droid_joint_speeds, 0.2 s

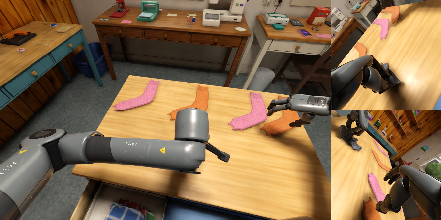R joints -6 32 43 117 77 -98 -55, 424 -477 236, 25 1 -97, 66 73 18, 66, tips 17 6 123, 27 88 125, 6 88 125, -13 41 67. L joints 57 20 -75 122 41 -92 65, 345 -137 184, -21 17 -96, -74 62 27, 1, tips 16 -36 125, 24 -54 126, 6 -53 124, -14 -43 56. Torso joints 592. Base. Head -7 49. Camera 128 -10 679, 65 -8 -75, -12 -99 0

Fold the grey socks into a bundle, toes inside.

[0.01, 0.01, 0.00, 0.00, 0.00, -0.01, 0.01, 0.31, 0.000, 0.000, 0.000, 0.000, 0.000, 0.000, 0.000, 0.000, 0.000, 0.000, 0.000, 0.000, 0.11, -0.09, 0.16, -0.22, 0.33, -0.14, 0.09, 1.00, 0.000, 0.000, 0.000, 0.000, 0.000, 0.000, 0.000, 0.000, 0.000, 0.000, 0.000, 0.000, -0.005, 0.000, 0.000, 0.00, 0.00, 0.00]
